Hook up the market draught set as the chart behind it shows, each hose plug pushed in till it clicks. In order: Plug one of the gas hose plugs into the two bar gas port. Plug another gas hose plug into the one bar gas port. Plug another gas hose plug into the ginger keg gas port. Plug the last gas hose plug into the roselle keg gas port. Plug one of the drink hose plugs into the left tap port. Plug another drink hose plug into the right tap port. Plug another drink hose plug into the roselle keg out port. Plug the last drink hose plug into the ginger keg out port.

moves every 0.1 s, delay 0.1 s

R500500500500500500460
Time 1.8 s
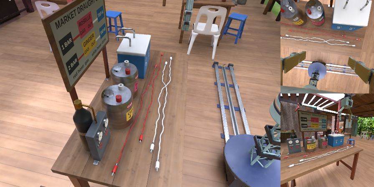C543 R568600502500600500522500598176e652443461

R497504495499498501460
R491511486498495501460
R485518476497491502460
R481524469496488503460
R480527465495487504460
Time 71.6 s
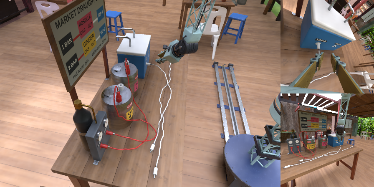C543 R542676537468565569551451570034e595506470

R515503527496517506500
R516505528496517505500
R516505527496517505500
R517506528496516506500
R516507529496516506500
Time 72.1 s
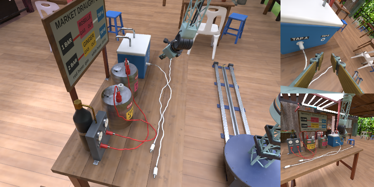C543 R549678551482568571574462555034e597508479

R517507528496516506500
R516508528496516506500
R517507528496516506500
R516508528495516507500
R516508527496516507500
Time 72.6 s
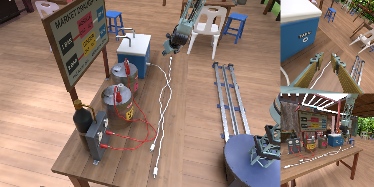C543 R559683568496573568593478529034e601511491

R516507527496516507500
R515508526496516507500
R515508525496516507500
R514509524496515507500
R513508521496514507500
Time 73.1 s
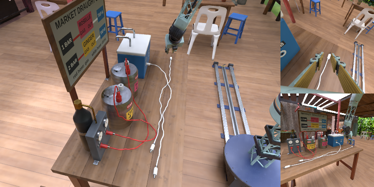C543 R568687582506578562600492500034e606515503

R511507517497513506500
R507506512497510505500
R504504507498507503500
R502502504499504502500
R501501501
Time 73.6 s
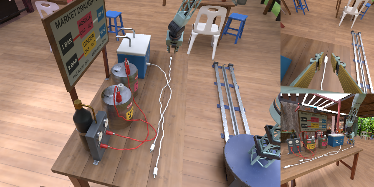C543 R571690588510582556598500483034e609517509

hold
hold
hold
R499511499
R499522498
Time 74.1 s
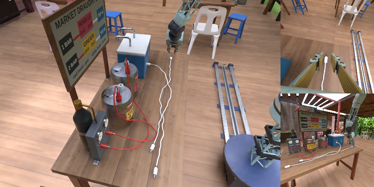C543 R572690589510582556599500483034e609518509

R498530499
R498529499
R499523499
R500516500
R500508500
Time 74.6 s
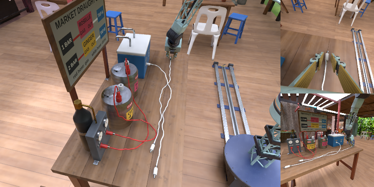C543 R571705588511582556598499482034e605530511

R499504500
hold
R500500500
hold
R500500500500500500466
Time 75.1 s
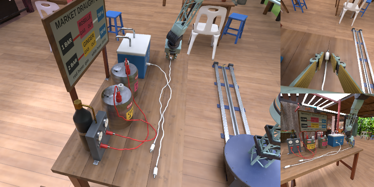C543 R571706588510582556599500483034e605531511

R500500500
hold
hold
hold
hold
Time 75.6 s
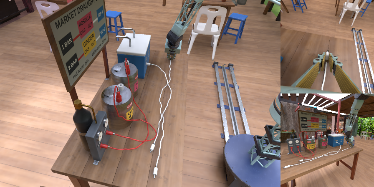C543 R571706588510582556599500483016e605531511

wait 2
R500488500
R500477500500499500500
R498472499497497500500
R496477500494494498500
R493483500491490497500
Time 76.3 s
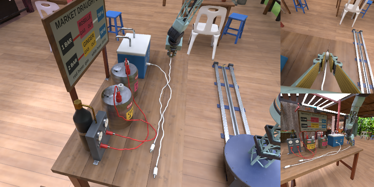C543 R570696588508584554599498488016e608521510

R490488499489487498500
R489491499488486499500
R488492499489486500500
R488493499491487500500
R489494498492487501500
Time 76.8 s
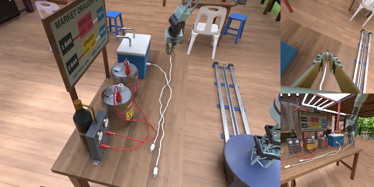C543 R564690587499592540599495514016e615514514

R490496497492487501500
R491496497493487502500
R490496497493487502500
R491496497494487502500
R491497496494488503500
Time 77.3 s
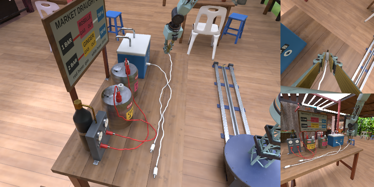C543 R558688585490596528593499538016e619511518

R491498496495488503500
R491498496495487503500
R492498495496487504500
R492498495496487504500
R492498494496487505500
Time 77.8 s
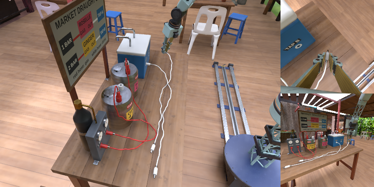C543 R554687583481596519583505556016e623510521

R492499493497487505500
R493499493498487505500
R493499494498487505500
R494500494498488506500
R494501493499488506500
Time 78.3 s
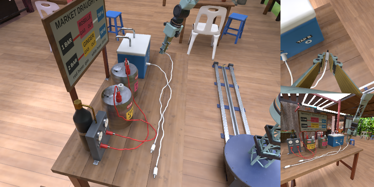C543 R550686580471595510566513574016e626510524

R494501493500488507500
R494501493500489506500
R495500493500489507500
R495500493500488507500
R495501493501488508500
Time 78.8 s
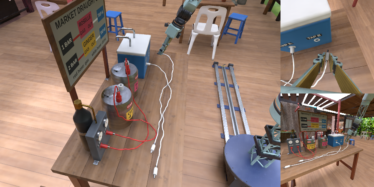C543 R547686575459591504547518587016e628511527

R495501492502488509500
R495501493503488509500
R496501494502489509500
R496501495502490508500
R497501496502493507500
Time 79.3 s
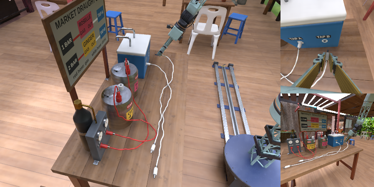C543 R544686572445583497523518596016e631513531

R499501497501495505500
R500501498501497503500
R500500499
hold
hold
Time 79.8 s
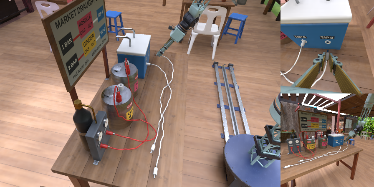C543 R544687571441581496517517597016e631514533

R492500500
R484499499
R481500499
R484499500
R487499502
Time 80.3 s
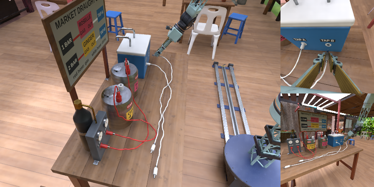C543 R537686571442581496517517597016e628516531

R490499502
R492499502
R493500501
R494500501
R494500501
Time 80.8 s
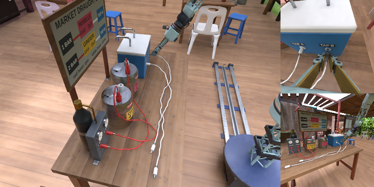C543 R532686571441581496517517597016e626518530

R495500501
R494500501
R494500501
R494500501
hold
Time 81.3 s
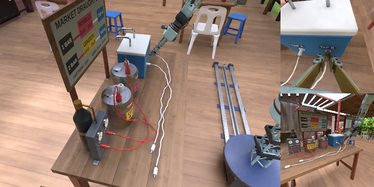C543 R530686572442581496517517597016e625519530

R498500501
hold
hold
R495500501501501502500
R493500502501501503500
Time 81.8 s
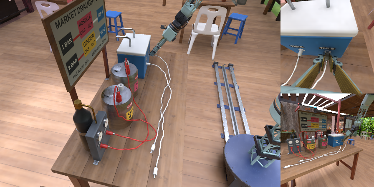C543 R529686572441580497517517597016e625519530

R491500502500500503500
R489499503
R488499503
R490499502501501502500
hold
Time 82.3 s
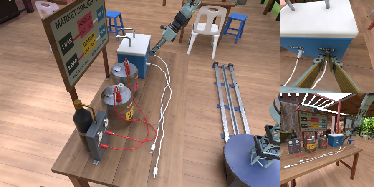C543 R528686572441580496517518597016e625520530

R491499502
R495499502500500500500
R498500501500500499500
R499500500
hold
